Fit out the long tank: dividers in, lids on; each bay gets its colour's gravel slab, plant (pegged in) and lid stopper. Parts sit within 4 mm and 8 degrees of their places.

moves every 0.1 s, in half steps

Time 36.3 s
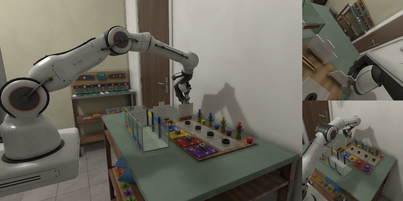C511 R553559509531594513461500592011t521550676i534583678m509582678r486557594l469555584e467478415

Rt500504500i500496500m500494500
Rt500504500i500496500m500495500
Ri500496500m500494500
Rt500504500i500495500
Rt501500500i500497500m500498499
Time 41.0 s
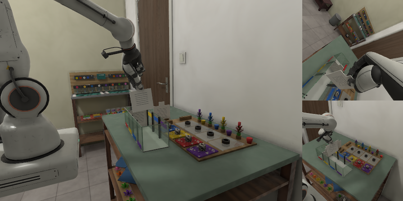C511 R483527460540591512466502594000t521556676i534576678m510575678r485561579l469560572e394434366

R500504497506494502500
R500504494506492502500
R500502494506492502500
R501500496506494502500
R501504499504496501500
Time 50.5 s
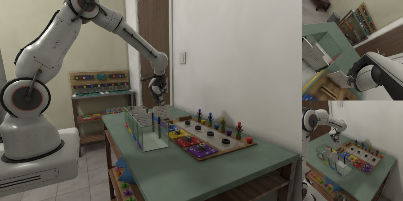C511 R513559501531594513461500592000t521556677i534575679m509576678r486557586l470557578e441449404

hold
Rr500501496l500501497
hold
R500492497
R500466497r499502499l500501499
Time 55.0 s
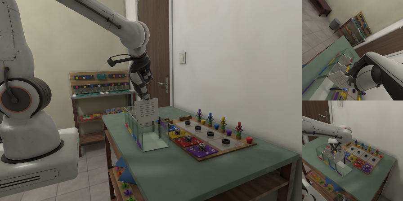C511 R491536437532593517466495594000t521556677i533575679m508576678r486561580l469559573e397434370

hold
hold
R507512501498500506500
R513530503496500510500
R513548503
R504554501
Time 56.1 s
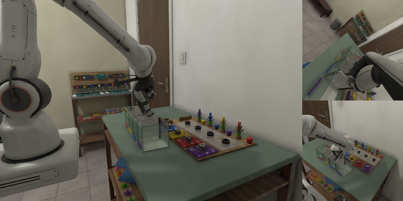C511 R493557438528595515466495594000t521556677i533575679m508576678r486561580l469559573e413434375

R499520499
R499510499
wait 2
Rt501509497i499495498m500496498
R500498500t500503499i500498499m500499499
Rt500499500i500501500m500501500
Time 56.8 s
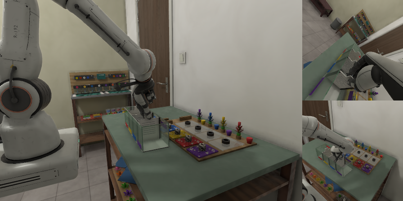C511 R493560438528595515466495594000t521556677i533576678m509576678r486561580l469559573e414434375

Rt500499500i500502500m500501500
Rt500498500i500502500m500502500
Rt500498500i500503500m500503500
Rt500494500i500507500m500506500r500499502l500499502
Ri500507500m500506500r500500505l500500504
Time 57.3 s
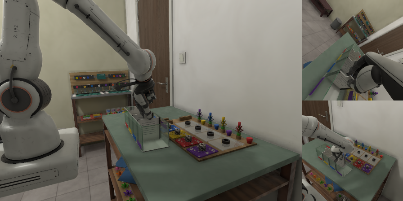C511 R493560438528595515466495594009t521551677i533582678m509582678r486560581l469559573e414434375

Rt501496500r500498505l501497507
Rr500495506l501499504
Rr500496506l502496505
R500500500r500498505l501498504
Rr500500503l501498504
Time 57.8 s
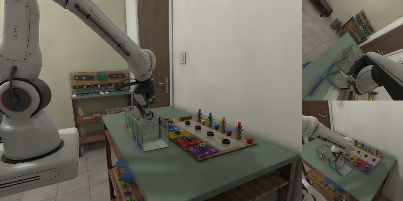C511 R493560438528595515466495594015t521549677i534585679m509585678r486556589l470555581e414434375

Rr500500503
Rl500500502
Rr500501502l500501502
R500486497r500501502
R500460497
R499444499
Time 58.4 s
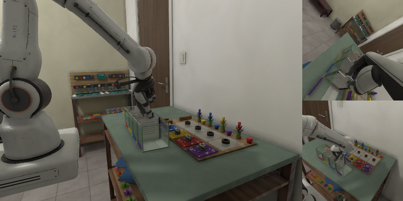C511 R493558438528595515466495594015t521548677i534585679m509585678r486557593l470555585e412434375

R499446499
R499462499
hold
hold
hold
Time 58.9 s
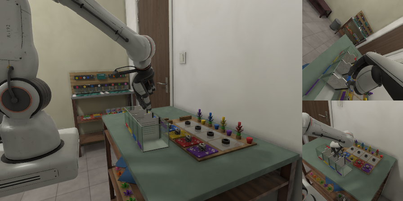C511 R493548438528595515466495594015t521548677i534585679m509585678r486557594l470556585e407433373

hold
Rt500498500i500503500m500499499
Rt499485503i499518504m499490492
Rt499463504i496539504m499475465
Rt500448500i493550499m500479444
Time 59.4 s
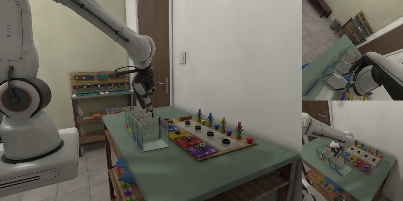C511 R493548438528595515466495594044t520524681i532613683m507565655r486557594l470556585e407433373

Rt502456497i494544494m501490442
Rt501469495i492526494m501500466
Rt500485496m501500487
Ri496503499m500501495
hold
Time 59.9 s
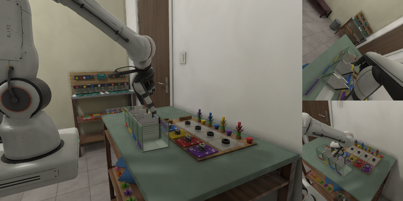C511 R493548438528595515466495594099t521484675i522648676m509561607r486557594l470556585e407433373

R509500508500506500500t500511502i499495502
R528502522499516499500t500517502i499490502m500500499
R546506538499526499500t500516501i499489501
R558506549500534497500t500511500i500489500
R563506553498536496500t500510500i500489500
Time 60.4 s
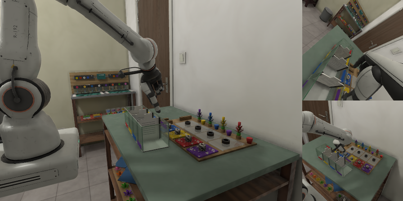C511 R504550446531595507486497599073t522503677i521633678m508562605r486557594l470556585e412434376

R565506553498536496500t500513500i500488500
R565506553500538494500t500512500i500488500
R564506551500538494500t500510500i500489500
R560506550500534494500t500509500i500489500
R555504546500530494500t500509500i500488500
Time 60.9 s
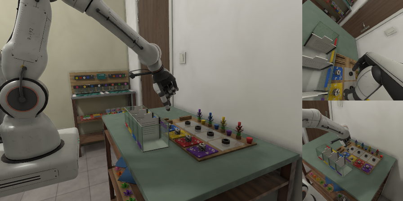C511 R522553459532595493520500598047t521520677i521615678m508562605r486557594l470556585e423436383

R551502542500528494500t500509500i500488500
R543500539501524493500t500509500i500488500
R537500533500522494500t500509500i500488500
R533500529501520496500t500510500i500487500
R533500529501518496500t500511500i500487500
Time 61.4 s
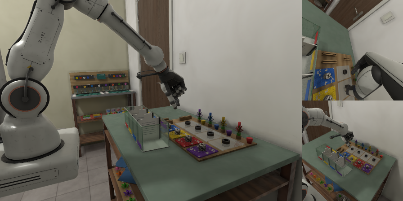C511 R533554468532594485540501592024t522534677i522596678m509562605r486557594l470556585e430440391

R534502528501518496500t500511500i500488500
R534502528500520497500t500511500i500494500
R534502528500520497500t500501499i500496499
R542502532498522496500t500500499i500498500
R553504539498528496500t500500499i500498500
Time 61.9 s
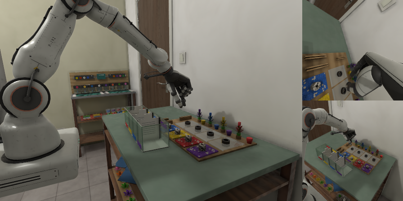C511 R542556475530593479555501583010t521543676i522587678m509562605r486557594l470556585e437445400

R562506547497534495500t500506499i500495499m500500499r500500499l500500499
R568506553497538495500t500510498i501491497m500500495r500500496l501500496
R568504553498536493500t500501501i500501500m500500501r499500500l501500500
R567504548498534493500t500497501i500502501m500500501
R564504546497534495500i499506502m500500503r500500503l500500502
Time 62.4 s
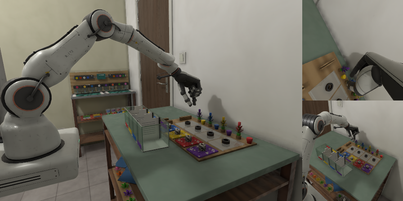C511 R559558488522592468579502561004t521547676i523584678m509562605r486557593l470556584e450462417

R555504538497528495500t500500501
R546504533500524494500t500501500
R541504529500522494500
R534512522498518496500
R525518517498512496500
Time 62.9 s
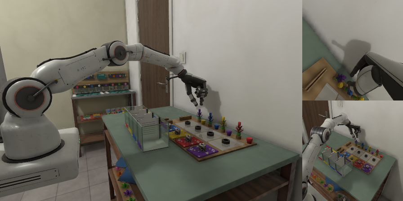C511 R572561498516591461592501540006t522547676i522586678m509562605r486557594l470555585e460488430

R513514509500506497500
hold
hold
hold
hold
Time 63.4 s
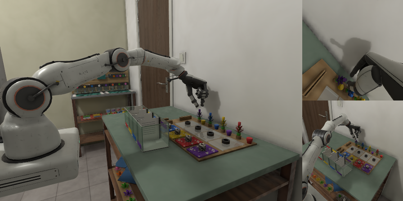C511 R573562499516591461592500539006t522547676i522586678m509562605r486557594l470555585e462495432

hold
hold
R498496496
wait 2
R498498496
hold
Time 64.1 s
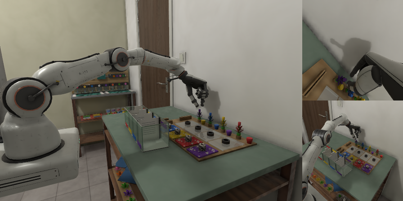C511 R573562499516591461592500539006t522547676i522586678m509562605r486557594l470555585e462494432

R498506496
R498522496
R497534495
R498536496
R500524497
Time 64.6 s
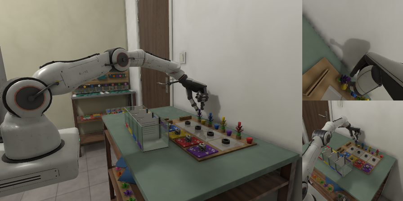C511 R573568498516591461592500539006t522547676i522586678m509562605r486557594l470555585e462495432

R497512497
hold
hold
R500498497
Rt500504500i501494500
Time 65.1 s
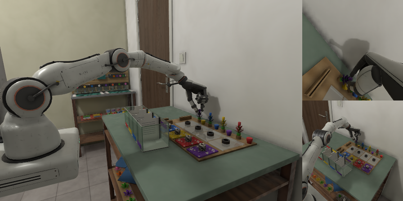C511 R573570498516591461592500539006t522546676i522586678m509562605r486557594l470555585e462495432

hold
Rt500504500i501494500
Rt499504500i500494500
Rt500505499i500493498m500500499r500500499l500500499
Rt501512496i502487495m500500496r500500496l500500496
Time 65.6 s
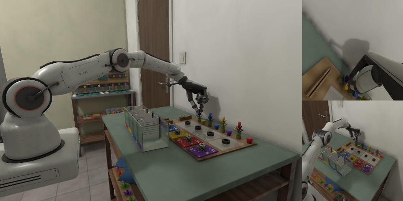C511 R573570498516591461592500539000t521550677i523580679m509562605r486557594l470556584e462495432

Rt502518493i503482492m500499495l501501496
Rm500500495r500500496l501501496
Rt502519494i503482493m500500495r500500496l501501496
Rm500500496r500500496
Rm500500496r500501496l501501497
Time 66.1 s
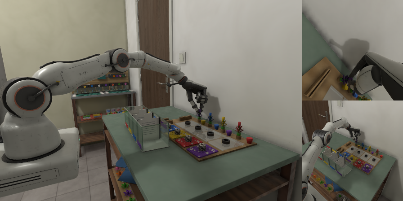C511 R573570498516591461592500539000t521551676i523579678m509562598r486557587l470557578e462495432

Rm500500496r499501496l500501497
hold
R497482495t503519494m500500496r499501496l500501497
R497454492m500500496l500501497
R494426476499500501500
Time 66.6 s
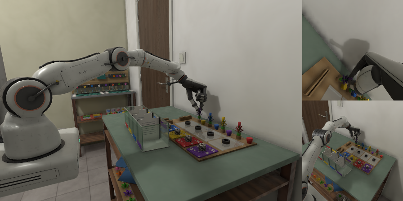C511 R573566498516591461592500539000t521551676i523579678m509562592r486558582l469559574e462493432

R492418452498500506500m500501497r500502498
R489422428496500507500
R485440412498500509500
R482464403496498510500m500501499r499502499l500501500
R481488395495498512500
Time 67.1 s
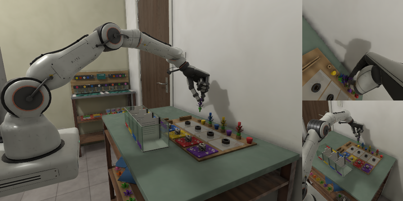C511 R569550479511590459592506540000t521551676i523579678m509564590r486560580l469559572e457471420

R481506395495500512500
R481512395495500512500
R481514395495500512500
R481514395495500512500
R481514395495498512500
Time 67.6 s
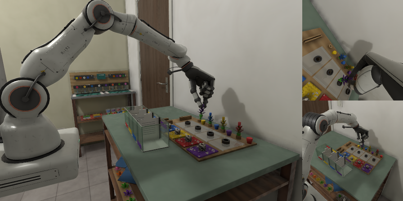C511 R564553451503589455590517540000t521551676i523579678m509564589r485561580l468560572e452457406

R481512395494498510500
R483514396494500510500
R481516395495500512500
R483514396495498512500
R481512398495498512500
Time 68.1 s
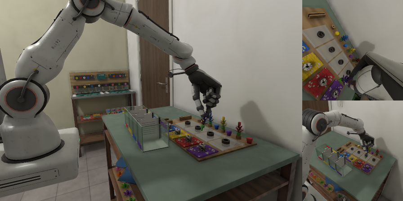C511 R558557423495587452587527541000t521551676i523579678m509564589r485561580l468560572e449450394

R482518409495500509500
R488524438496500507500
R492524466
R496512486
hold
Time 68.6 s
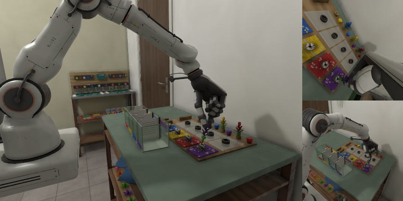C511 R555562408491586450585533541000t521551676i523579678m509564589r485561580l468560572e449448389

hold
hold
hold
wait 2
R500500500
hold
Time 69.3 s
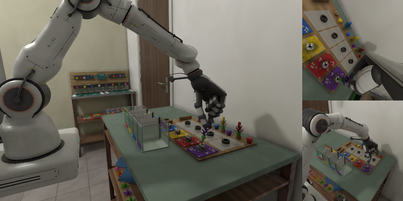C511 R555562408491586449585533541000t521551676i523579678m509564589r485561580l468560572e449448389

hold
hold
R496502499499500501500
R496506499497500503500
R497508500497500503500t504519494i503483494
R500504500
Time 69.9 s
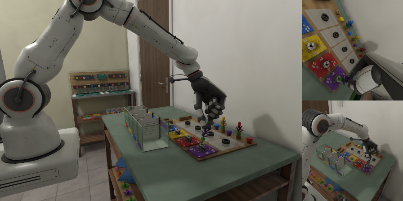C511 R555564408489585448584535540000t521551676i523579678m509564589r485561580l468560572e450449390

R499504499
R499504499
R500504500
R503500500
R503500500
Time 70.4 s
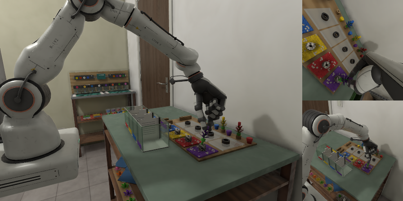C511 R556565408489585448584535540000t522551676i523579678m509564589r485561580l468560572e451450391

R503500500
R501500501
R500498500501500499500
R491496495506500487500
R481492488510500477500
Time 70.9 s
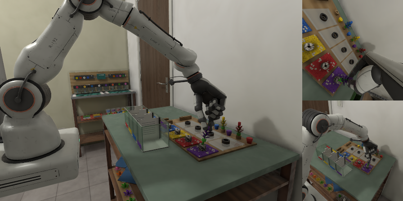C511 R556565408494587450586529541000t521552676i523579678m509564589r485561580l468560572e450449390

R474490485515500471500
R472494486515500471500
R475498489513500474500
R481502491510500480500
R481504491509500484500
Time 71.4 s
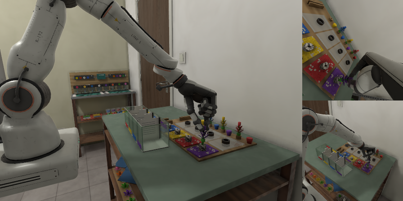C511 R551564406516591461590503543000t521552676i523579678m509564589r485561580l468560572e436441384

R487502494506500490500
R493502496
hold
hold
R499510499
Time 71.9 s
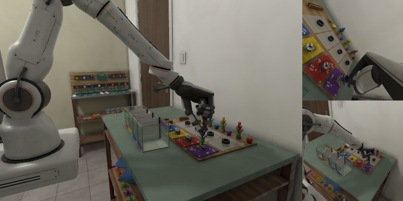C511 R550565406519591463590499544000t521552676i523579678m509564589r485561580l468560572e434440383

R499520499
R497526497
R496526496
R498520496
hold
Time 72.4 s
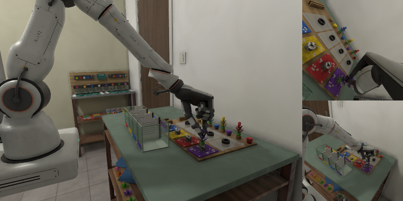C511 R550568406519591463590499544000t521552676i523579678m509564589r485561580l468560572e436441384

hold
R497496497
R497478497
R501466499
R501464501
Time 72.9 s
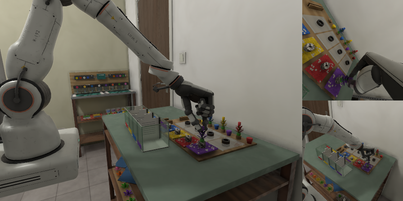C511 R550563406519591463590499543000t522552676i523579678m509564589r485561580l468560572e434440383

R500476500
hold
hold
hold
hold
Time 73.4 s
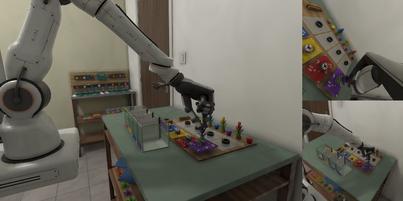C511 R550562406518591463590500543000t522552676i523579678m509564589r485561580l468560572e432439383

hold
R489468503
R478438507
R460416515500502497500
R445418523500504500500
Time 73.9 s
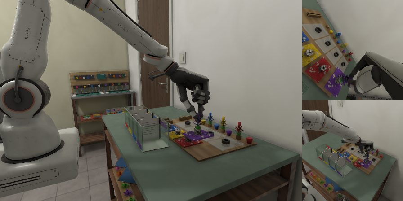C511 R545551408519591463590498543000t522552676i523579678m509564589r485561580l468560572e424436380

R435420528
R428430530499504501500
R417442533499506501500
R409460537500506503500
R405474538500506503500
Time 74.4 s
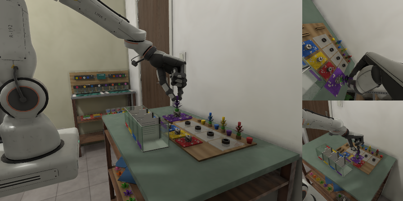C511 R525534416519591462592498539000t522552676i523579678m509564589r485561580l468560572e404433373

R400482540
R400486540500506503500
R407490538500506503500
R429500528
R453510520499504504500
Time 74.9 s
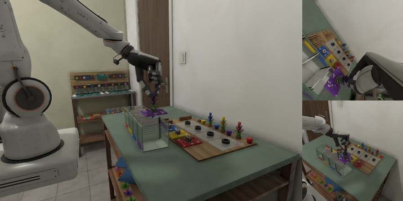C511 R501531426518590461593497536000t522552676i523579678m509564589r485561580l468560572e395434364

R479510508
R493506502
hold
hold
hold
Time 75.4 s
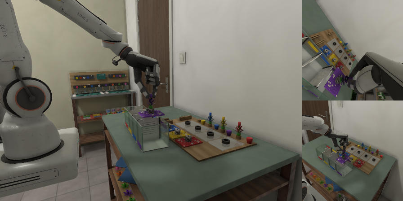C511 R498533428516591461594499534000t522552676i523579678m509564589r485561580l468560572e396434364

R499500499
R499514499500498497500
R496532499498498496500
R496554499
R499570499
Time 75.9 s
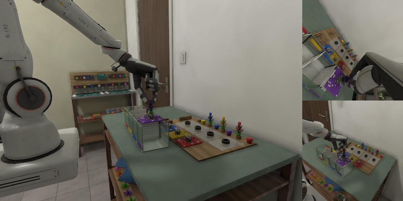C511 R498539428517590460594497535000t522552676i523579678m509564589r485561580l468560572e398434366

R501580499
R500578497
R500578497
R500574497
R499560499
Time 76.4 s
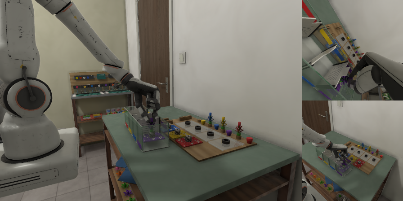C511 R498562427517590460594498535000t522552676i523579678m509564589r485561580l468560572e407434377

R499544499
R499530499
R499522499
R500510497
R500502497
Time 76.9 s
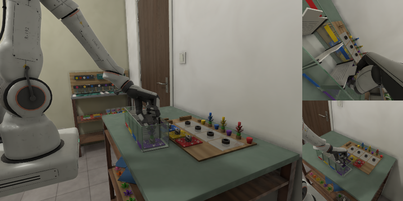C511 R498569427518590460594497535000t522552676i523579678m509564589r485561580l468560572e412434383

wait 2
Rt502509497i501490497
R500500497499500499500t501500500i500499500
Rt500499500i500501500
Rt500499500i500502500
Rt500498500i500502500
Rt500498500i500503500
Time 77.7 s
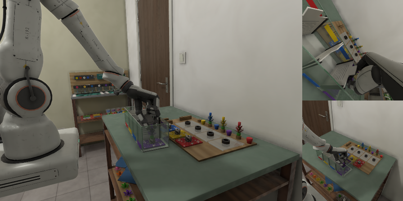C511 R498569427518590460594497535003t521549676i523582679m509564589r485561580l468560572e412434383

Rt500497500i499504500
Rt500499500
hold
Ri500502500m500500503r500499502l500499502
Rm500498509r501499505l500497507
